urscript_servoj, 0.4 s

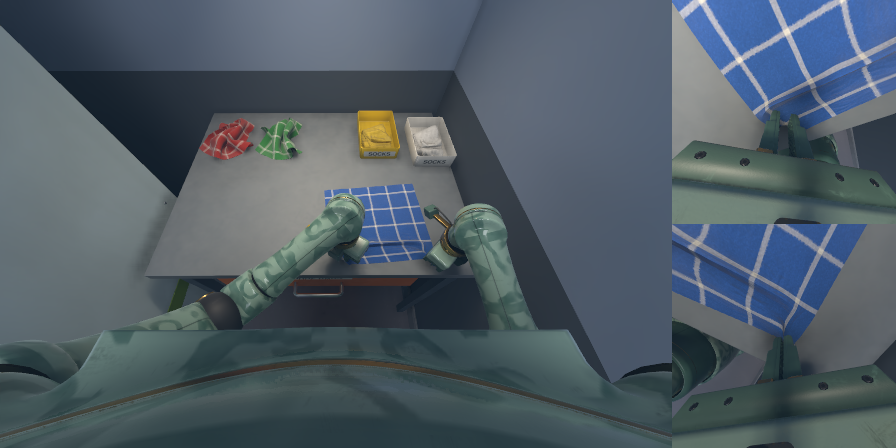R joints -1 17 -7 122 64 -133 19, 345 -257 820, 13 1 -99, 70 -71 8, 2. L joints 25 -2 -51 96 63 -134 69, 354 -22 815, 4 -3 -100, -57 -82 0, 13. Torso joints 365. Base. Head 0 60. Camera 123 0 1385, 50 0 -87, 0 -100 0
servoj([-0.0180, 0.2895, -0.1255, 2.1316, 1.1160, -2.3131, 0.3382]) # right
rq_move(250) # right
servoj([0.4317, -0.0294, -0.8875, 1.6713, 1.1064, -2.3414, 1.2092]) # left
rq_move(224) # left
set_torso([0.365])
set_base([0.000, 0.000, 0.0000])
set_head([-0.0008, 1.0488])

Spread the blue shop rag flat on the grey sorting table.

servoj([-0.0180, 0.2891, -0.1257, 2.1305, 1.1165, -2.3156, 0.3391]) # right
rq_move(255) # right
servoj([0.4402, -0.0501, -0.8710, 1.6875, 1.1297, -2.3964, 1.2373]) # left
rq_move(185) # left
set_base([0.000, 0.000, 0.0002])
